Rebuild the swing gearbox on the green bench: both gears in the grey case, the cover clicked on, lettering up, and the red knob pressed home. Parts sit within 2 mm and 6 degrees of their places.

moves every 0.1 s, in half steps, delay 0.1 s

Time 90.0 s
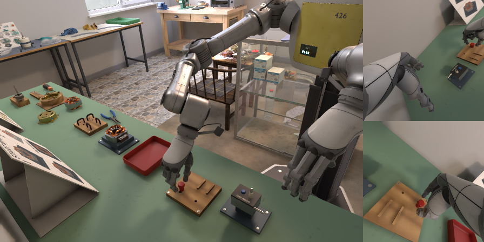C532 R488636375497600497437496422020t514526634i517575635m507547580r489543571e511570483 L558591335500600500584500554104t509510633i525388635m506387635r489387631e633608351

hold
Rt501503500i500499500
Rt501506500i500495500
hold
Rt501504500i500495500
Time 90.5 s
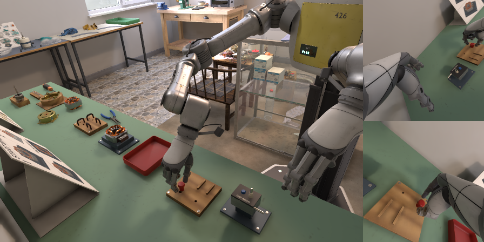C532 R488637375497600497437496422015t515529634i517573636m507547580r489543571e511571483 L558591335500600500584500554104t509510633i525388635m506387635r489387631e633608351

Rt501504500i500495500
Ri500495500
Rt501503500i500495500
Rt500501500i500498500
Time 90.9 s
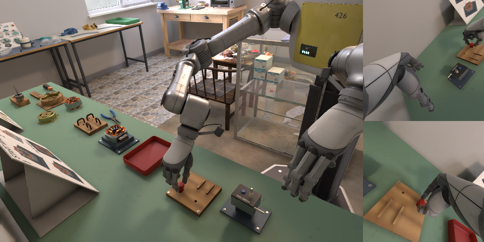C532 R488637375497600497437496422008t516533634i517568636m507547580r489543571e511571483 L558591335500600500584500554104t509510633i525388635m506387635r489387631e633608351

Rt500505498i500494498m500500499r500500499
Rt501510497i502490497m500500496r500500497
Rt501511496i502489496
Rt501512497m500500496r500500497
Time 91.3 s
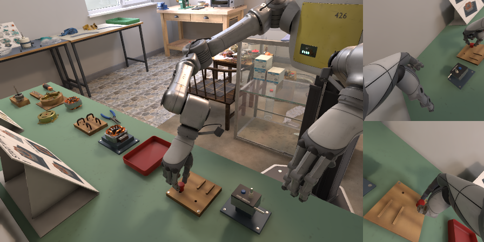C532 R488637375497600497437496422007t516534634i517566635m507547578r489544570e511570483 L558591335500600500584500554104t509510633i525388635m506387635r489387631e633608351

Rt501511497m500500497r500500497
Rt501511497m500500497r500500497
Rt501511497m500500497r500500497
R500496503
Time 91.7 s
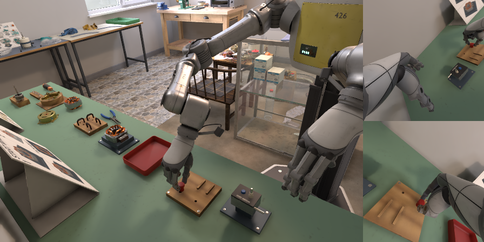C532 R488637375497600497437496422007t516534634i517566635m507547574r489544566e511571483 L558591335500600500584500554104t509510633i525388635m506387635r489387631e633608351

R500484503t501511497m500500497r500501497
R500466503
R503440502t501511497m500500497r500501497
R504418501e490466500
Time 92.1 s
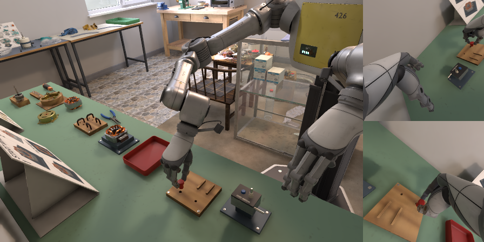C532 R488632375497600497437496422007t516534634i517566635m507547571r489544563e510569483 L558591335500600500584500554104t509510633i525388635m506387635r489387631e633608351

R510400497t501511497m500501498r500501498e490456497
R526400490e494454485
R555424475e503464470
R585458462e515484451
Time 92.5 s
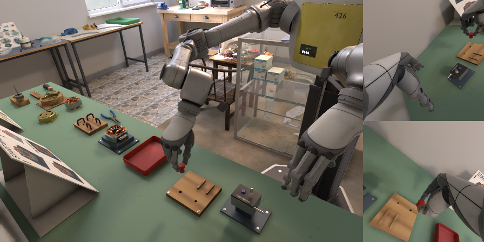C532 R492614373497600496437495423007t516534634i517566635m507548569r489545561e508560483 L558591335500600500584500554104t509510633i525388635m506387635r489387631e633608351

R603486453
R605494450
R607498451
R607498451
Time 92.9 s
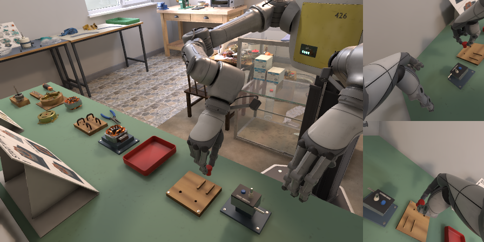C532 R512611364497600497437496423007t516534634i517566635m507548569r489546560e511558473 L558591335500600500584500554104t509510633i525388635m506387635r489387631e633608351

R601498455
R592498457e542502436
R567504469e537510450
R545510482
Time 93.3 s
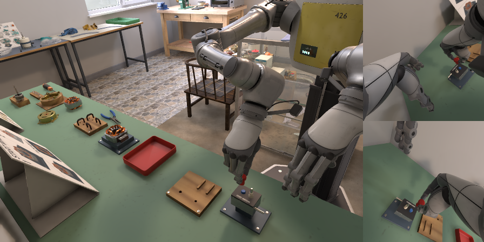C532 R531611354497600497437496423007t516534634i517566635m507548569r489546560e519557460 L558591335500600500584500554104t509510633i525388635m506387635r489387631e633608351

R522506494500500500500
hold
hold
hold
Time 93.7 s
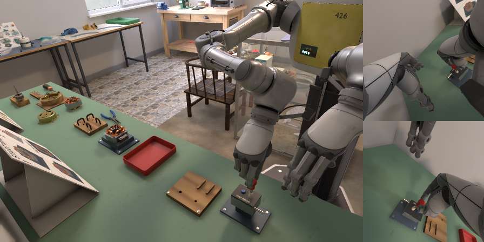C532 R535612352497600497437496423007t516534634i517566635m507548569r489546560e522558456 L558591335500600500584500554104t509510633i525388635m506387635r489387631e633608351

R502502504
R502504504
R501506506
R501506506
R502508504
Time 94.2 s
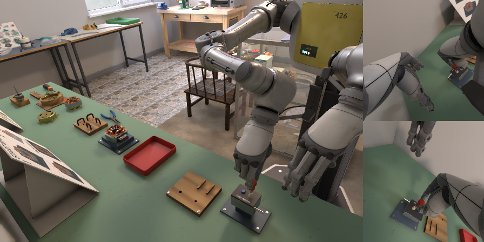C532 R536613352497600497437496423007t516534634i517566635m507548569r489546560e522558456 L558591335500600500584500554104t509510633i525388635m506387635r489387631e633608351

R502510504
R500512503
R500512503
hold
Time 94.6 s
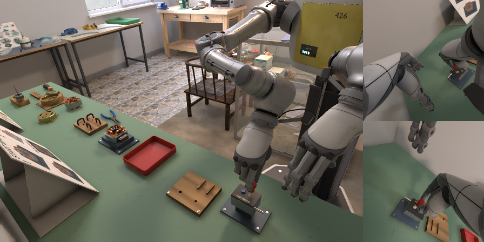C532 R536616353497600497437496423007t516534634i517566635m507548569r489546560e522560457 L558591335500600500584500554104t509510633i525388635m506387635r489387631e633608351

hold
R500498503
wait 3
Rt501506499i500495499r500501500
Rt500501500i500499500r500500501
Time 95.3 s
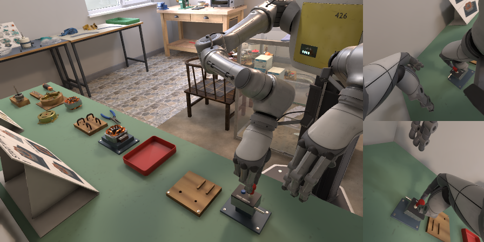C532 R536617353497600497437496423007t516534634i517566635m507548569r489546560e523560457 L558591335500600500584500554104t509510633i525388635m506387635r489387631e633608351

Rt500499500i500501500r500499500
Rr500499500
Rt500499500i500501500
Rt500499500i500501500
Rt499496500i500504500
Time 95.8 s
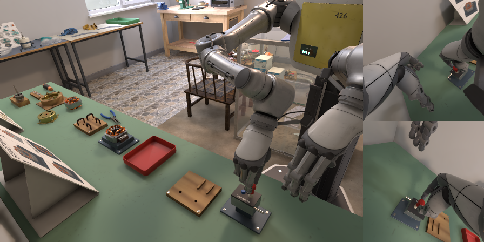C532 R536617353497600497437496423010t516532634i517568635m507548569r489545561e523560457 L558591335500600500584500554104t509510633i525388635m506387635r489387631e633608351

hold
Ri500503500m500500502r500500502
Ri500502500m500499506r500499506
R502490504i499501500m500498508r500499508
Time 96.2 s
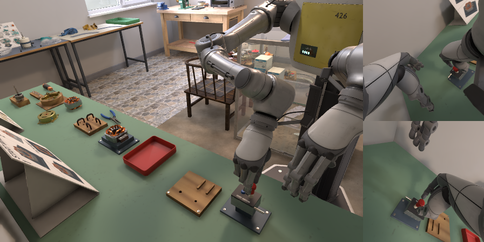C532 R536617353497600497437496423016t515528634i517572635m507548570r489545562e523560457 L558591335500600500584500554104t509510633i525388635m506387635r489387631e633608351

R502480504i499501500m500499507
R500474503501500498500t500504500i499497500m500500506r500499505
R500480503i500495500
R499488502502500497500t501504500
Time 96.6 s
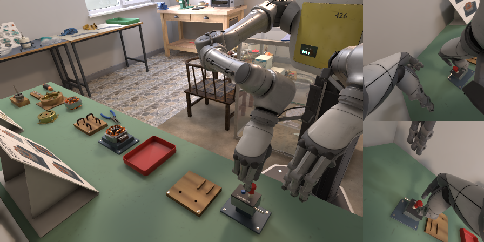C532 R536613353498600498437497423013t515530634i516572635m507546578r489543570e522558457 L558591335500600500584500554104t509510633i525388635m506387635r489387631e633608351

R499492502505500497500t500504500i500495500
Ri500495500
R500496503501500498500t500503500i500495500
Rt501503500i501495500
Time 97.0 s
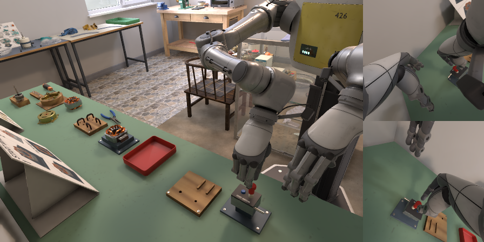C532 R535612353500600500437500423006t516534634i517566636m507547580r489543571e523557456 L558591335500600500584500554104t509510633i525388635m506387635r489387631e633608351

Rt501504500i501495500
R500502503i501495500
R500508503t500503500i500495500
R502512504t500503501i500495500
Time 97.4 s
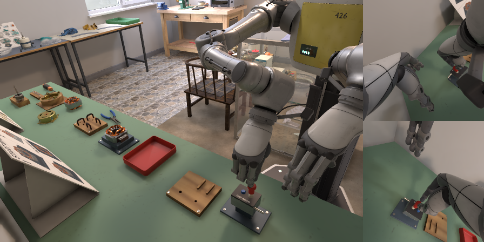C532 R535613353500600500437500422000t517538634i518560636m507547580r489543571e523557456 L558591335500600500584500554104t509510633i525388635m506387635r489387631e633608351

R502514504t500503500
R500514503t501504500
R499520504t501506500
R499522504i500499500
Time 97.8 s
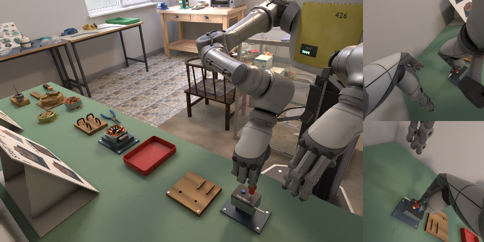C532 R535614352500600499437499422000t517541635i518556636m507547580r489543571e523558456 L558590335500600500584500554104t509510633i525388635m506387635r489387631e633608351

Rt501508497i502491497
R499514504t502521491i504476490m500500497r500501498
R499502504t504533482i507464480r500500497
R500488503t505536480i508461477m500500496r500500497e501502498
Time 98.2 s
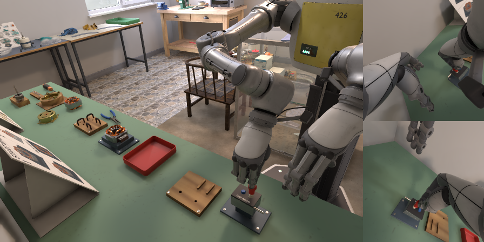C532 R535615353500600500437500422000t517543634i519556636m507547578r489544570e523559456 L558591335500600500584500554104t509510633i525388635m506387635r489387631e633608351

R500478503t504536480m500500497r500500497
R502474504t504534483i507465480m500500497r500500497
Rt503526489i505474487m500500497r500500497
Rt503524490i505476488m500500497r500501497
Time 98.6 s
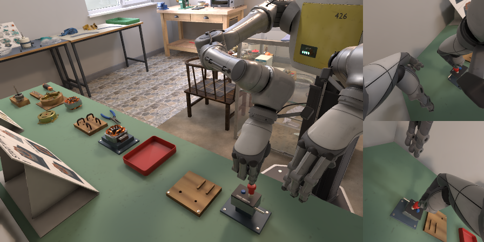C532 R535611353500600500437500422000t518544634i518554635m507547574r489543566e522558456 L558591335500600500584500554104t509510633i525388635m506387635r489387631e633608351

Rt503527488i505472486m500500497r500501497
Rt504531485i506469483m500500497r500501497
Rt504534482i507466480m500500497r500501497
Rt502523491i504478490m500501498r500501499
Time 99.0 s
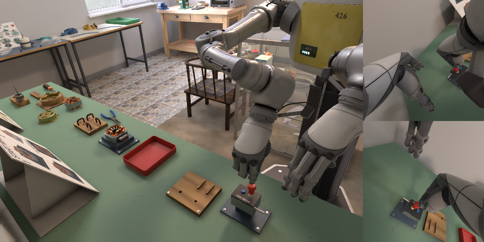C532 R535611353500600500437500422000t517544634i519554635m507547570r489545562e522557456 L558591335500600500584500554104t509510633i525388635m506387635r489387631e633608351

Rt505527487i505473486r500501500
Rt504521490i504479490m500501498r500501498
Rt502511495i502490496m500501497
Rt502510495
R500492503t501506497i502495498r500501498
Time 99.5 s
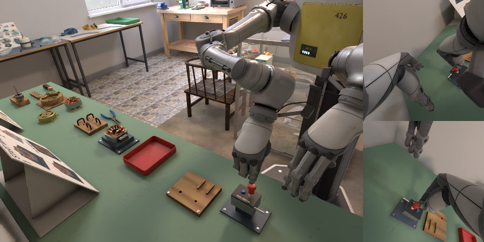C532 R535611353500600500437500422000t517544634i518554635m507548567r489546560e522557456 L558591335500600500584500554104t509510633i525388635m506387635r489387631e633608351

R502470504t500496499i500505500m500499503r500499502
R497446508t497481500i498523502m500500507r500499507
R480426520t495472501i497528502m500500510r500496509
R463424534t496476501i498527501m500499507r500498509
